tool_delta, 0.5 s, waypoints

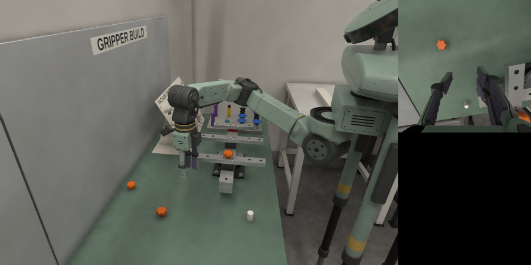R -44 490 708, 1 100 0, 38 0 93, 52. Base. Camera 644, -1 45 89, 100 1 0

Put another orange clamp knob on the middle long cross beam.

R560422570500501421500 B500500500
